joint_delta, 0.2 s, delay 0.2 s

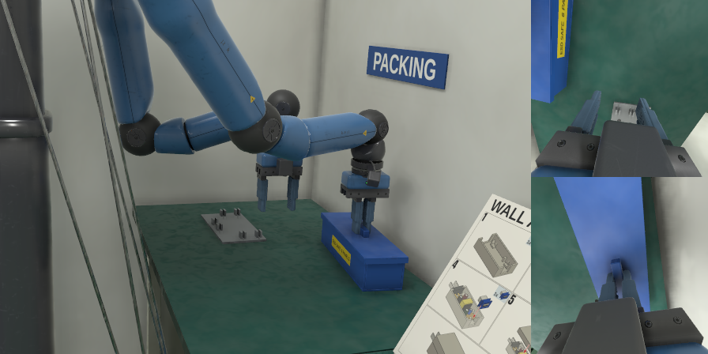R joints -22 32 61 0 -93 -61, 581 -9 86, 0 0 -100, 99 -12 0, 13. L joints -19 2 108 0 -111 -71, 420 100 112, 0 0 -100, -100 0 0, 60. Torso joints 706. Base. Camera -51 -1190 511, 31 92 -24, 95 -31 5

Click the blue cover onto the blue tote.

R500498511501491499487 L499499502500500501500 B500500500
